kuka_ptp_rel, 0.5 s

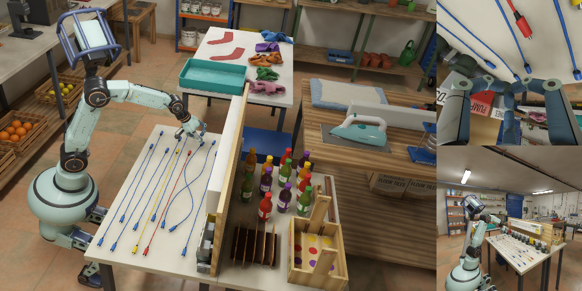R joints -29 4 98 -11 34 -78, 535 260 82, 48 25 -84, -38 92 6, 9, tips 0 -16 130, 10 5 129, -10 6 129. Torso joints 30. Base. Camera 792 -1214 1165, -9 79 -60, 98 17 8

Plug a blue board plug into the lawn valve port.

PTP_REL {A1 3.23, A2 1.62, A3 -2.21, A4 16.24, A5 3.05, A6 15.20}
GRIP(19.9)
SET_thumb({thumb_x 0.0, thumb_y -9.5, thumb_z 8.1})
SET_index({index_x 16.7, index_y 10.2, index_z 12.9})
SET_middle({middle_x -16.7, middle_y 9.2, middle_z 12.9})
